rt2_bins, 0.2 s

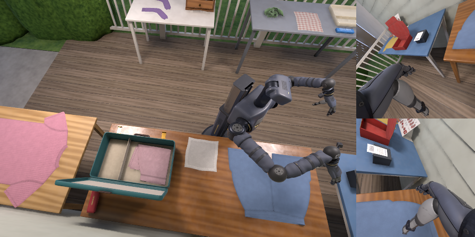R 612 12 253, 0 0 -100, 100 0 0, 96, tips 15 -12 123, 21 106 124, 4 106 125, -13 107 122, -28 104 102. L 371 446 236, 0 0 -100, -100 0 0, 96, tips 15 12 123, 21 -106 124, 4 -106 125, -13 -107 122, -28 -104 102. Base. Camera 170 -821 1392, -35 31 -88, 66 75 0

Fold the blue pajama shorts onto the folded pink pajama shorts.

0 128 129 128 128 128 128 0 128 128 128 128 128 128 128 128 128 128 128 128 128 128 128 127 129 128 128 128 128 0 128 128 128 128 128 128 128 128 128 128 128 128 128 128 128 141 128 126
